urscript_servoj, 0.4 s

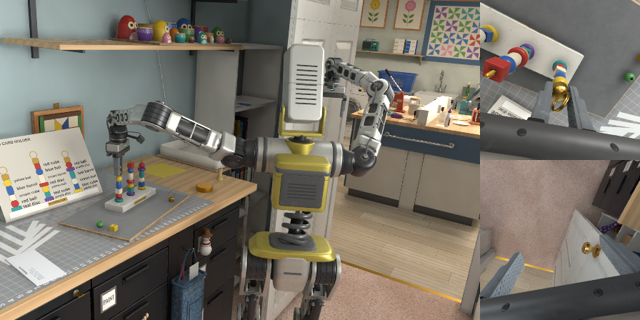R joints 144 20 -127 64 -41 102 -148, 470 -173 394, 0 0 -100, 0 100 0, 110. L joints 37 124 -62 83 119 -76 45, 179 664 161, 0 0 -100, -99 13 0, 21. Torso joints 423. Base. Camera -1425 215 719, 96 -1 -29, 1 -100 7
servoj([2.5088, 0.3521, -2.2200, 1.1178, -0.7121, 1.7809, -2.5785]) # right
rq_move(0) # right
servoj([0.6507, 2.1589, -1.0821, 1.4493, 2.0785, -1.3269, 0.7916]) # left
rq_move(205) # left
set_torso([0.423])
set_base([0.000, 0.000, 0.0000])

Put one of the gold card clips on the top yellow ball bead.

servoj([2.5078, 0.3507, -2.2199, 1.1155, -0.7122, 1.7814, -2.5792]) # right
servoj([0.7922, 2.1154, -1.1019, 1.4476, 1.9714, -1.4053, -0.0816]) # left
rq_move(255) # left
set_base([0.000, 0.000, 0.0003])
